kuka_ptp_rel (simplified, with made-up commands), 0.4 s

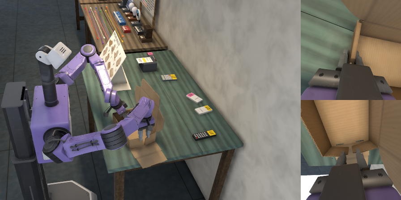R joints 122 25 62 94 -36 -91 -20, 507 -81 79, 2 0 -100, 97 25 2, 33. L joints 123 46 56 133 -84 -87 128, 452 163 22, 47 13 -87, 25 -97 -1, 22. Torso joints 600. Base. Camera 177 -1279 1229, 23 78 -59, 97 -23 7

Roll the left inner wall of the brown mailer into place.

R: PTP_REL {A1 2.66, A2 6.11, A3 -1.40, A4 1.10, A5 1.18, A6 -1.21, A7 2.97}
R: GRIP(24.8)
L: PTP_REL {A1 0.21, A2 -0.31, A3 -0.01, A4 -0.06, A5 0.33, A6 -0.15, A7 0.47}
L: GRIP(13.6)
